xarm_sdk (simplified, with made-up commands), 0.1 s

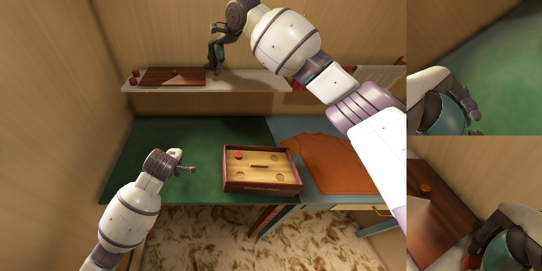R 909 -60 384, 1 0 -100, 92 38 1, 26, tips 21 34 153, 29 80 155, 5 80 154. L 580 117 50, 1 0 -100, -100 -5 -1, 17, tips 21 -39 153, 30 -76 154, 6 -77 154. Base. Head 0 46. Camera 188 1 682, 70 0 -72, 0 -100 0
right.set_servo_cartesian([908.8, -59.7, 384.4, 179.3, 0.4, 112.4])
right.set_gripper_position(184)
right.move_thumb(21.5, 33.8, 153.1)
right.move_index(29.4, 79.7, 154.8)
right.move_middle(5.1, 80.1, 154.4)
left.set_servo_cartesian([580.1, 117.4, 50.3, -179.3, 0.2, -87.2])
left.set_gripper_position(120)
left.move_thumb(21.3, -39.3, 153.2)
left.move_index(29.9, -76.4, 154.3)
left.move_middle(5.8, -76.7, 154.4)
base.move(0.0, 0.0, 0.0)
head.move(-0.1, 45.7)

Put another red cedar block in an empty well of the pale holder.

right.set_servo_cartesian([872.2, -91.9, 394.5, 179.3, -0.2, 118.1])
right.set_gripper_position(77)
right.move_thumb(22.5, 45.2, 150.3)
right.move_index(29.1, 71.4, 151.7)
right.move_middle(5.5, 75.0, 152.6)
left.set_servo_cartesian([580.2, 116.9, 50.3, -179.2, 0.3, -87.1])
left.set_gripper_position(122)
left.move_thumb(21.3, -39.3, 153.3)
left.move_index(29.9, -76.2, 154.6)
left.move_middle(5.8, -76.6, 154.7)
